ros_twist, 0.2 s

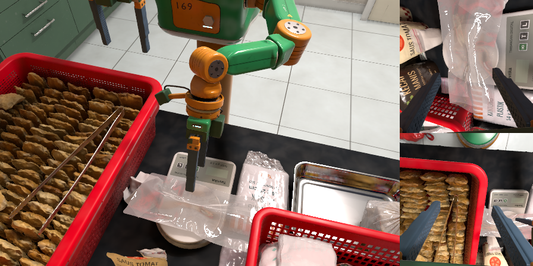R 373 -72 314, 0 0 -100, 0 100 0, 80. L 528 132 141, 38 1 -92, -92 -6 -38, 80. Camera 851 251 680, -61 -21 -77, -31 95 -1

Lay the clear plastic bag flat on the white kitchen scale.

right_twist: {linear: {x: 0.000, y: 0.000, z: 0.000}, angular: {x: 0.00, y: 0.00, z: 0.00}}
right_gripper: {position: 0.080}
left_twist: {linear: {x: -0.145, y: 0.045, z: 0.167}, angular: {x: 0.00, y: 0.00, z: 0.00}}
left_gripper: {position: 0.080}
